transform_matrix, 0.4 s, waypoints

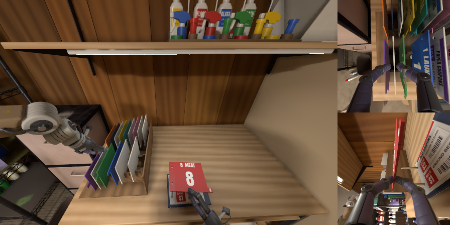R 334 -107 941, 86 51 1, -2 4 -100, 0, tips 0 -6 145, 0 8 146. L 489 347 1030, 37 0 -93, 0 -100 0, 12, tips 0 15 146, 0 -14 146. Base. Head -2 32. Camera 106 -3 1502, 85 -3 -53, -3 -100 0
right matrix: 0.507 -0.020 0.862 0.334 -0.860 0.044 0.508 -0.107 -0.048 -0.999 0.005 0.941; gripper: 0.000; thumb: 0.000 -0.006 0.145; index: 0.000 0.008 0.146
left matrix: 0.929 0.005 0.371 0.489 0.004 -1.000 0.002 0.347 0.371 -0.001 -0.929 1.030; gripper: 0.012; thumb: 0.000 0.015 0.146; index: 0.000 -0.014 0.146
base: 0.000 0.000 0.000
head: -0.033 0.559

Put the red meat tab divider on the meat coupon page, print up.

right matrix: 0.488 0.001 0.873 0.333 -0.873 0.003 0.488 -0.107 -0.002 -1.000 0.002 0.921; thumb: 0.000 0.021 0.128; index: 0.000 -0.031 0.118
left matrix: 0.928 0.011 0.373 0.489 0.010 -1.000 0.005 0.347 0.373 -0.001 -0.928 1.028; index: 0.000 -0.013 0.146
head: -0.032 0.560
